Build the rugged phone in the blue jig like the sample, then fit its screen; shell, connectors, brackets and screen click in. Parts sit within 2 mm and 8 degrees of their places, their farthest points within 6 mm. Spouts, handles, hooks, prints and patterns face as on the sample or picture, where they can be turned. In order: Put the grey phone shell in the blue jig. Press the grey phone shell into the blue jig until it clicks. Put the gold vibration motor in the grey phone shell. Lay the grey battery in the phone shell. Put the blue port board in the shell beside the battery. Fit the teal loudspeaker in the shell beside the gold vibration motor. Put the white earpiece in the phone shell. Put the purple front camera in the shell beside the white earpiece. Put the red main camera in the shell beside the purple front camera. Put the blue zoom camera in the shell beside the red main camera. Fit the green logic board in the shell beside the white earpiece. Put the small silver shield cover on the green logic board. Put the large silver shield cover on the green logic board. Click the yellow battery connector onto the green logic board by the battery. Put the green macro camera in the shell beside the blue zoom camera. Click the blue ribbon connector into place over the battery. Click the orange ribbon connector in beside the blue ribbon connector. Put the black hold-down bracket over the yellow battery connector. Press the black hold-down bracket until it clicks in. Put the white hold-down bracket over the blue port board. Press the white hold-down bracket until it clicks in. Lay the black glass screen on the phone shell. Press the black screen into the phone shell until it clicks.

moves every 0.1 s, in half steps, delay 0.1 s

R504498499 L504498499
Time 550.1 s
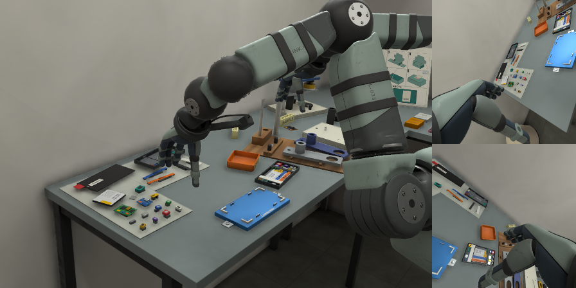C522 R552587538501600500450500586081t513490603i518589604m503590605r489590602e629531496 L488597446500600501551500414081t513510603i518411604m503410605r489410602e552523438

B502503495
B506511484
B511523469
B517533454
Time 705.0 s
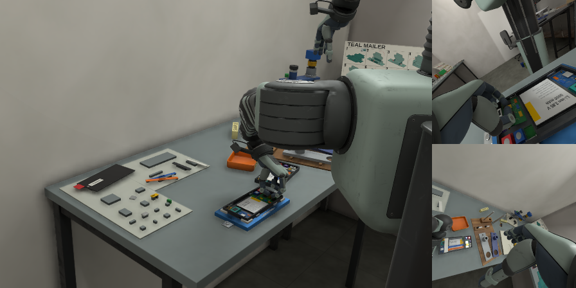C522 R571555542501600500491501600081t513490603i518589604m503590605r489590602e623499472 L544650520491594466417511554000t514471591i515455593m506463554r492464548e526575486

L502502493
hold
hold
hold
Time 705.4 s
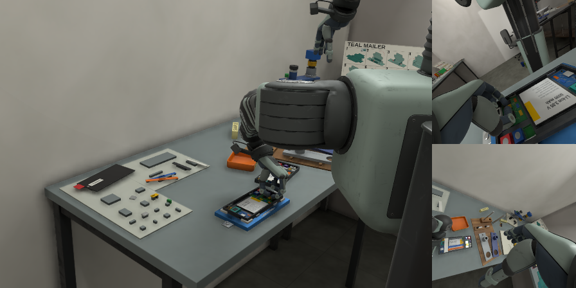C522 R571555542501600500491500600081t513490603i518589604m503590605r489590602e623499472 L544651520490594466416511554000t515471591i516455593m506463554r492464548e526575486

L501496496
L501496498
hold
hold
L500498494
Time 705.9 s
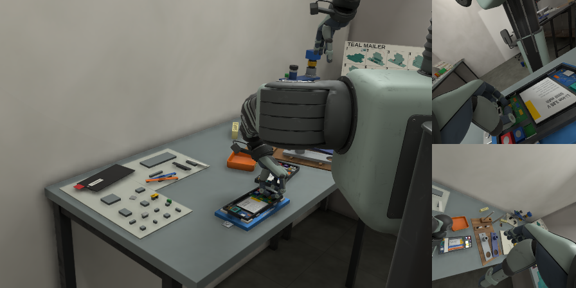C522 R571555542501600500491501600081t513490603i518589604m503590605r489590602e623499472 L544651520490594466416511554000t515471591i516455593m506463554r492464548e527577485

hold
hold
hold
Lt500498499i501503498
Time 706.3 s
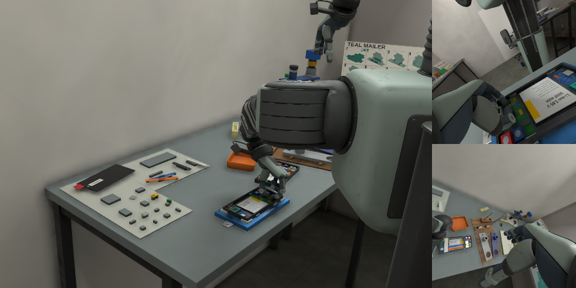C522 R571555542501600500491501600081t513490603i518589604m503590605r489590602e623499472 L544651520490594466416511554000t515471591i516455593m506463554r492464548e528578485

Lt499500500i500501500
Lt500501500i500499500
hold
Lt501502500i500498500
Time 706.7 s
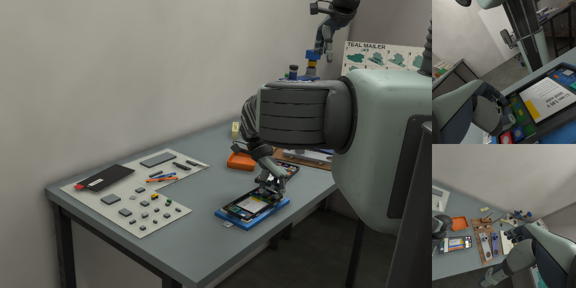C522 R571555542501600500491501600081t513490603i518589604m503590605r489590602e623499472 L544651520490594466416511554000t515472591i516455593m506463554r492464548e528578485

Lt500503500i499494500m500501504r500501503
Lt500501499i499494499m500500505r500501504
Li499495499m500500504r500501504
Lt500498500i500499500m500500503r500501503
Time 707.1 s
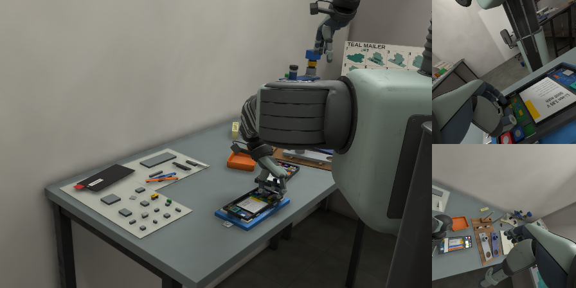C522 R571555542501600500491501600081t513490603i518589604m503590605r489590602e623499472 L544651520490594466416511554005t515474590i515449592m506463558r492465551e528578485

Lm500501503r500501503
Li500501500m500500502
L502494493
L502490493m500500501
L500488494
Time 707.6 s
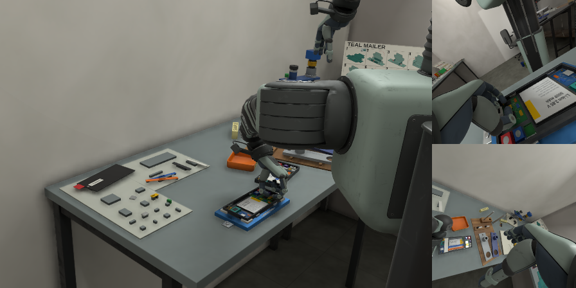C522 R571555542501600500491501600081t513490603i518589604m503590605r489590602e623499472 L544651520490594466416511554003t515472591i515449592m506463561r492466555e527577485

L500490494r500500501
hold
hold
hold
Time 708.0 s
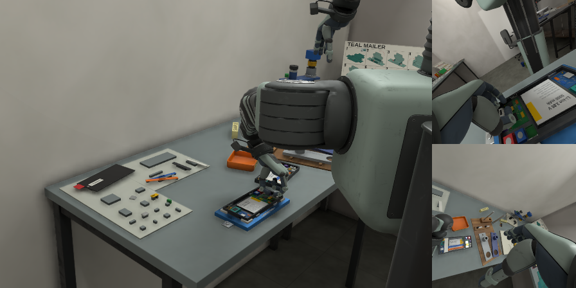C522 R571555542501600500491501600081t513490603i518589604m503590605r489590602e623499472 L544650520490594466416511554003t515472591i515449592m506464562r492466555e526574486

L492484492502496500500t500504500i500497500
L481472488502490500500t499507500i499493500
L459474483506480499500t499507500
L441484478508470498500
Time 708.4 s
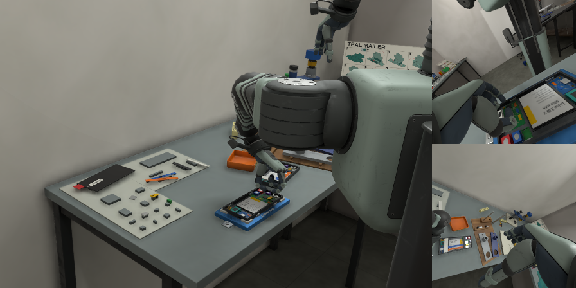C522 R571555542501600500491501600081t513490603i518589604m503590605r489590602e623499472 L541646519492594467414510549010t515476591i514444592m506464562r492466556e521567487

L432486476508466498500
L432490474508464500500
L432492476508464500500
L434492475508464500500
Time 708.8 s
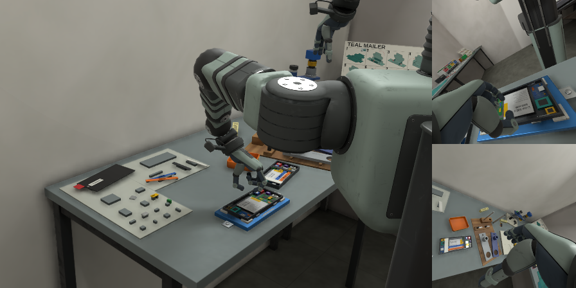C522 R570555542501600500491501600081t513490603i518589604m503590605r489590602e623499472 L526644515501596473404508525014t514479591i514442592m506464562r492466556e501554482

L434494475509466502500
L434494475507466502500
L434496475507464502500
L434496475507464502500
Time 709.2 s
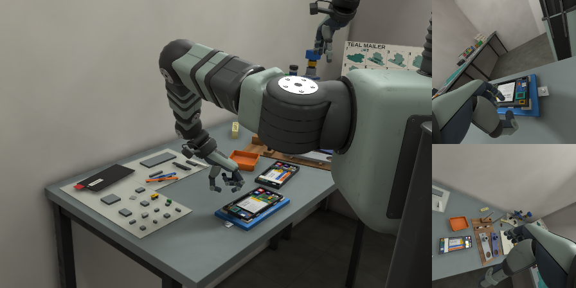C522 R571555542501600500491501600081t513490603i518589604m503590605r489590602e623499472 L511643510507598480400507498014t514479591i514442592m506464562r492466556e484549471

L434496475507466504500
L434498475507466504500
L434500475507464504500
L434500475508464506500
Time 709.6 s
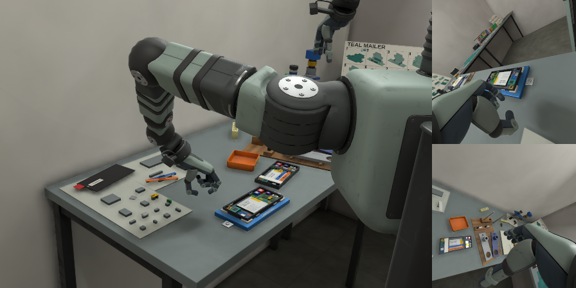C522 R571555542501600500491501600081t513490603i518589604m503590605r489590602e623499472 L496643505509599487404505472014t514479591i514442592m506464562r492466556e472546458

L434502475506464507500
L434502475505466505500
L434502475506466507500
L437504477506464507500
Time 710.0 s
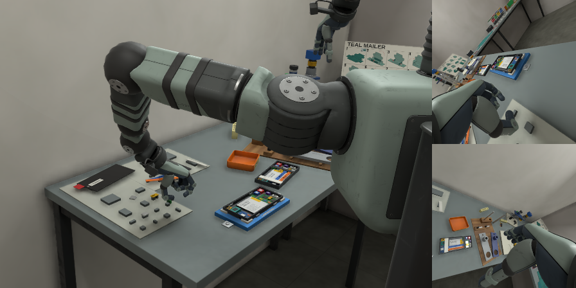C522 R571555542501600500491501600081t513490603i518589604m503590605r489590602e623499472 L480644501507600495415503447014t514479591i514442592m506464562r492466556e464546444

L437506477504464507500
L437508477504466507500
L443514479504470507500
L454520482501476506500
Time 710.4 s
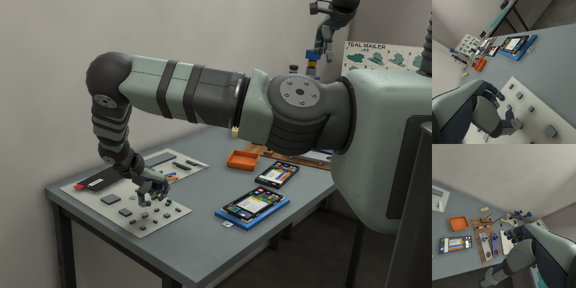C522 R571555542501600500491501600081t513490603i518589604m503590605r489590602e623499472 L466646496503600499433502426014t514479591i514442592m506464562r492466556e459549432

L477522489501486504500
L495520497
L502510500
L503502497
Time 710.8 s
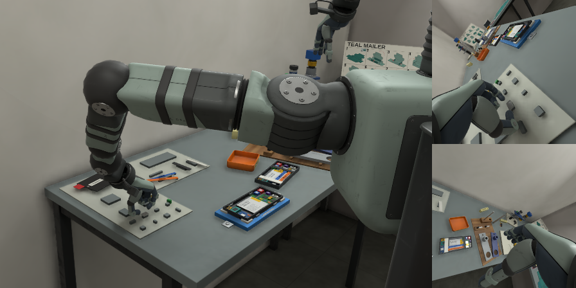C522 R571555542501600500491501600081t513490603i518589604m503590605r489590602e623499472 L461651495501600500439500421014t514479591i514442592m506464562r492466556e459552430

hold
hold
hold
hold
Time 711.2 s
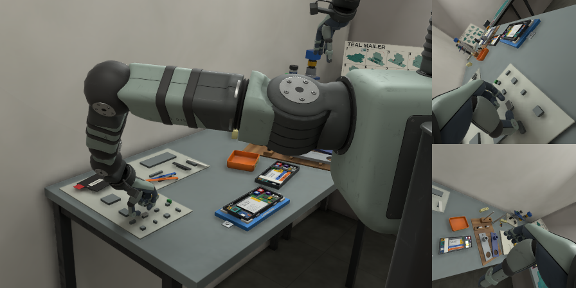C522 R571555542501600500491500600081t513490603i518589604m503590605r489590602e623499472 L461651495501600500439501421014t514479591i514442592m506464562r492466556e459552430

L502496501
hold
hold
L504498499
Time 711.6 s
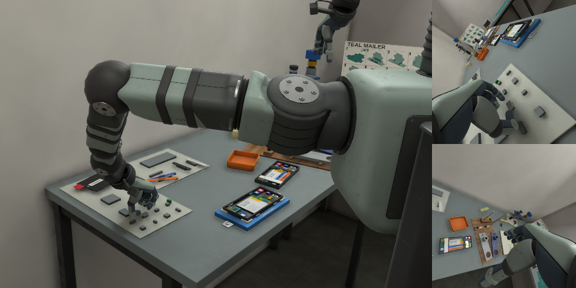C522 R571555542501600500491501600081t513490603i518589604m503590605r489590602e623499472 L461651495501600500439501421014t514479591i514442592m506464562r492466556e459552430

hold
hold
L504502499t501497500i501504500
L504508499500498502500t501495500i501506500
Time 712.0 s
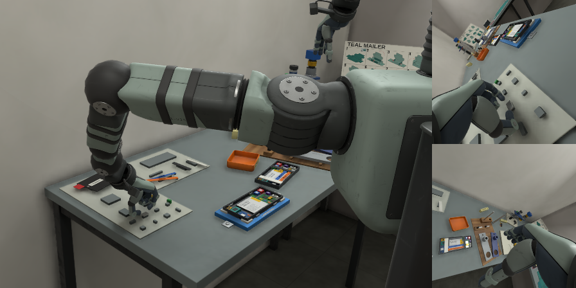C522 R571555542501600500491501600081t513490603i518589604m503590605r489590602e623499472 L461651496501600500439501421014t514479591i514442592m506464562r492466556e459552431

L504506499
Lt500497500i500506500
Li501506500
Lt500498500i501506500
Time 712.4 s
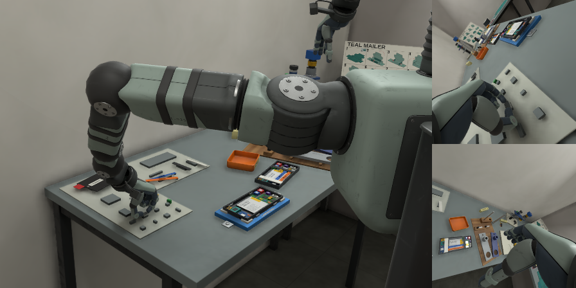C522 R571555542501600500491501600081t513490603i518589604m503590605r489590602e623499472 L461653496500600500440500420005t515474591i515449592m506464562r492466556e459553431

Lt500501499i500501499
Lt500498498i500503498m500500499r500500498
Lm500500497
Lt501496498i501503498r500500497
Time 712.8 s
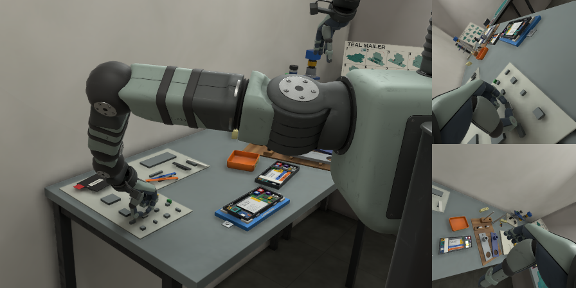C522 R571555542501600500491501600081t513490603i518589604m503590605r489590602e623499472 L461653496500600500440500420005t515475591i515451592m506464561r492466554e459553431

L501494498i501504498m500500497
L501478498m500500497r500500498e497500486
L510464500t500497499r500500498e497490478
L539460509e499486486
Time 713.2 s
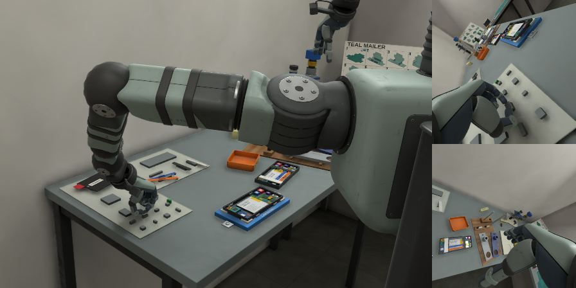C522 R571555542501600500491501600081t513490603i518589604m503590605r489590602e623499472 L461650496500600500440500420005t515475590i515451592m506464557r492466552e459552430

L570466518
L590476523500500498500m500499499r500499499
L601482526
L604488528
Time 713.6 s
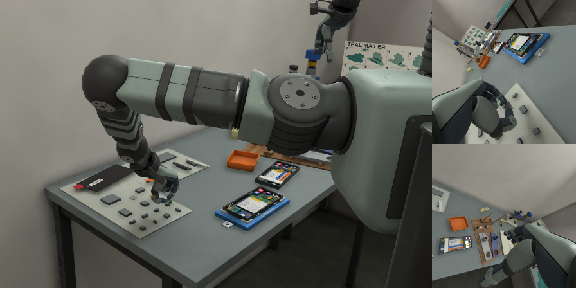C522 R571555542501600500491500600081t513490603i518589604m503590605r489590602e623499472 L477644500501600500440501420005t515475591i516451592m506463556r492466550e459549428

L604490528
L604492528502498500500
L604496528501498498500
L604498528501500498500e529500569
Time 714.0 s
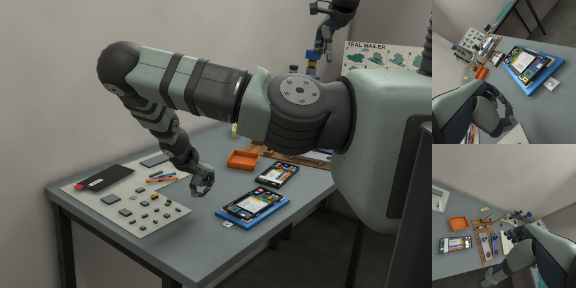C522 R571555542501600500491501600081t513490603i518589604m503590605r489590602e623499472 L500642507501600501441501420006t515475591i516451592m506463556r492465550e462546439

L604498528e534502570
L604500528e541504572
L604502528501500498500e547504573
L601506524e553508571
